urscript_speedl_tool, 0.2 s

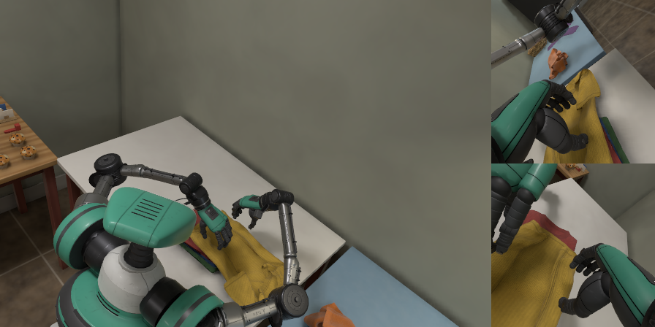R 181 1049 993, -3 100 2, -78 -4 62, 55, tips 15 12 124, 21 81 125, 4 82 125, -13 82 121, -28 84 109. L 75 1044 877, 13 99 3, -79 8 61, 55, tips 15 -12 124, 21 -82 125, 4 -82 126, -13 -82 122, -27 -84 109. Base. Camera 1197, 11 61 78, 98 -18 0

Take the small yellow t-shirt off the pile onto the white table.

speedl(in_tool([0.009, 0.100, 0.008, 0.08, 0.00, 0.00]), a=5) # right
rq_move(110) # right
set_thumb([0.000, 0.000, 0.000]) # right
set_index([0.000, 0.000, 0.000]) # right
set_middle([0.000, 0.000, 0.000]) # right
set_ring([0.000, 0.000, 0.000]) # right
set_little([0.000, 0.000, 0.000]) # right
speedl(in_tool([-0.004, 0.088, 0.000, 0.00, 0.00, 0.00]), a=5) # left
rq_move(109) # left
set_thumb([0.000, 0.000, 0.000]) # left
set_index([0.000, 0.000, 0.000]) # left
set_middle([0.000, 0.000, 0.000]) # left
set_ring([0.000, 0.000, 0.000]) # left
set_little([0.000, 0.000, 0.000]) # left
set_base([0.000, 0.000, 0.00])
